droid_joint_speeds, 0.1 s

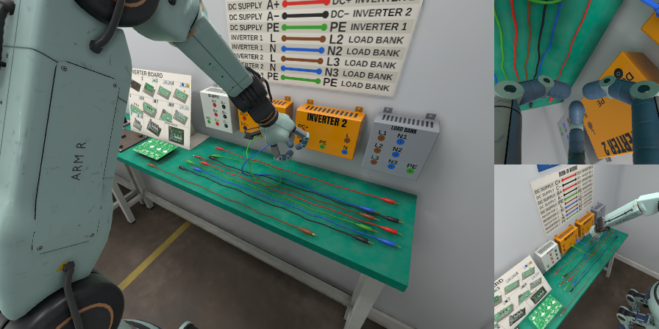R joints -3 15 107 -51 25 58, 561 -49 140, 49 -30 -82, 83 -12 54, 16, tips 0 -16 133, 14 8 132, -14 8 132. Torso joints 189. Camera -2 -275 519, 66 47 -58, 55 -84 -6

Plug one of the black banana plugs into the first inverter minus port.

[0.23, 0.05, 0.01, -0.07, 0.04, -1.25, 0.89, 0.000, 0.000, 0.000, 0.000, 0.000, 0.000, 0.000, 0.000, 0.000, 0.000]
